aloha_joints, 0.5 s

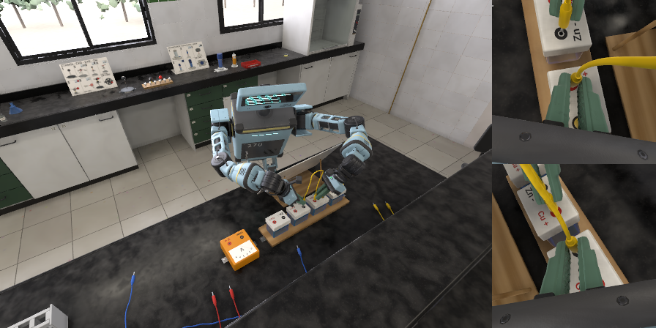R joints 116 6 -66 51 106 -76 -51, 637 70 132, -3 71 -70, 100 6 2, 10. L joints 139 37 -110 73 141 -68 -63, 612 153 125, 0 -62 -79, -100 -1 1, 10. Torso joints 376. Base. Camera 1342 -261 956, -77 9 -63, 15 99 -3
[2.429, 0.638, -1.921, 1.277, 2.469, -1.185, -1.108, 0.09, 2.025, 0.097, -1.146, 0.891, 1.854, -1.325, -0.889, 0.09, 0.376, 0.000, 0.000, 0.000]

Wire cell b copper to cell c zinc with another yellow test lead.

[2.425, 0.636, -1.923, 1.276, 2.468, -1.182, -1.108, 0.01, 2.009, 0.099, -1.146, 0.893, 1.848, -1.317, -0.898, 0.00, 0.376, 0.000, 0.000, 0.000]
